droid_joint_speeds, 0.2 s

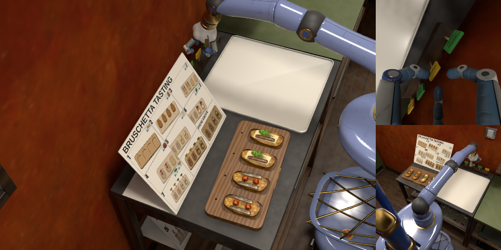R joints 6 71 3 30 -1 59 -5, 800 -58 87, 35 0 -94, 94 0 35, 36, tips 0 -26 133, 23 13 132, -23 13 132. Torso joints 505. Base. Camera 186 1116 1309, 31 -54 -78, -90 -43 -7

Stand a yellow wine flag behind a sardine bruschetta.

[0.01, 0.01, 0.00, 0.23, 0.00, -0.29, -0.01, 0.77, 0.000, 0.005, 0.000, 0.000, 0.000, 0.000, 0.000, 0.000, 0.000, 0.000, 0.000, 0.000, 0.00]
